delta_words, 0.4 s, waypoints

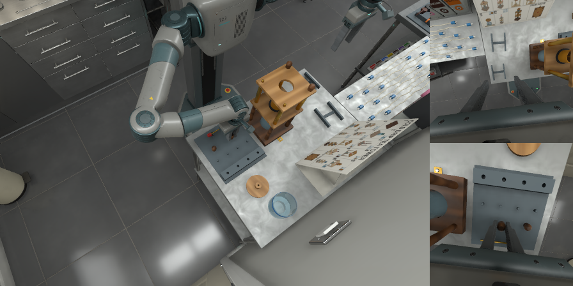R 102 1031 472, 0 100 -1, -83 0 -56, 23. L 541 736 765, 0 100 0, -83 0 -56, 73. Base. Camera 1901, 2 92 39, 100 -2 0

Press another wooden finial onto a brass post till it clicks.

R right 54 up 156 away 4 tipaway 0 close 9 L right 0 B500500500
